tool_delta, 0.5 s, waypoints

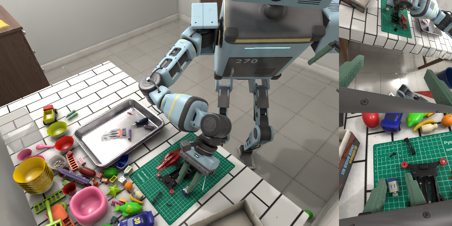R 11 651 366, -46 77 -45, -70 -1 71, 34. L 461 429 598, -77 61 -18, -42 -27 86, 110. Camera 691, -4 69 73, 100 6 0

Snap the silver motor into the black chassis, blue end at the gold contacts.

R491492515502499498500 L500500500
